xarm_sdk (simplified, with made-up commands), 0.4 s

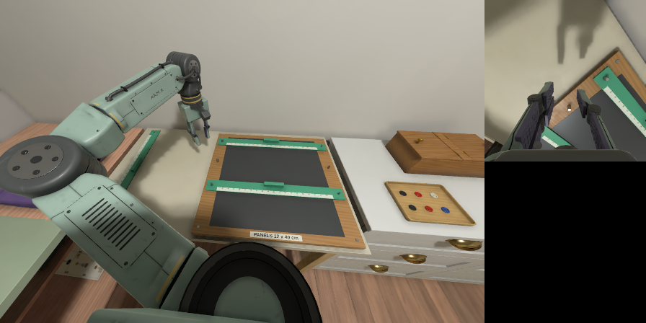R 714 208 110, 0 -1 -100, 72 -70 1, 38. Base. Head 5 48. Camera 234 7 513, 67 6 -74, 9 -100 0
arm.set_servo_cartesian([714.0, 208.1, 109.8, 179.6, 0.4, 45.9])
arm.set_gripper_position(273)
base.move(0.0, 0.0, 0.0)
head.move(4.9, 48.0)

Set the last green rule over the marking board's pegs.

arm.set_servo_cartesian([683.5, 303.6, 109.9, 179.7, 0.1, 30.9])
base.move(-0.1, -0.1, 0.0)
